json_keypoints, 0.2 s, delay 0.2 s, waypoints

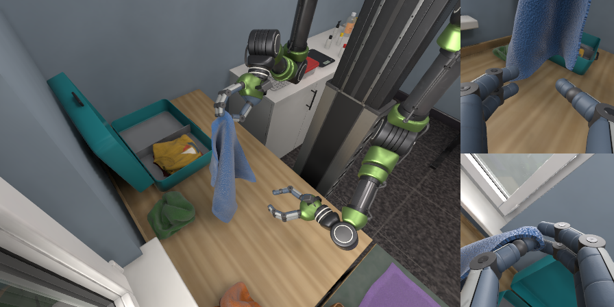R 517 -74 525, 96 16 -23, 28 -52 81, 0, tips 0 -5 141, 12 9 145, -12 6 144. L 415 98 205, 52 -82 -25, -82 -56 11, 44, tips 0 31 145, 12 -30 147, -12 -30 147. Base. Camera 803 308 942, -41 -49 -77, -79 61 3
{"right": {"points": [401.3, -92.6, 551.9, 513.9, -68.3, 516.6, 519.4, -78.8, 532.8], "thumb": [0.0, -5.0, 141.1], "index": [11.5, 9.0, 144.8], "middle": [-11.5, 6.1, 143.6]}, "left": {"points": [352.3, 196.1, 235.5, 388.2, 80.2, 208.6, 441.2, 116.3, 201.5], "thumb": [0.0, 31.4, 145.5], "index": [11.5, -30.0, 147.0], "middle": [-11.5, -30.4, 147.0]}, "base": [0.0, 0.0, 0.000]}

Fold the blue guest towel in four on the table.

{"right": {"points": [401.2, -92.4, 552.0, 513.7, -68.1, 516.8, 519.2, -78.5, 533.0], "thumb": [0.0, 16.8, 127.3], "index": [11.5, -11.4, 134.1], "middle": [-11.5, -11.6, 134.5]}, "left": {"points": [352.4, 195.2, 235.7, 388.5, 79.3, 208.6, 441.6, 115.8, 201.3], "thumb": [0.0, 31.6, 145.5], "index": [11.5, -29.5, 147.0], "middle": [-11.5, -30.6, 147.0]}, "base": [0.2, -0.3, 0.000]}
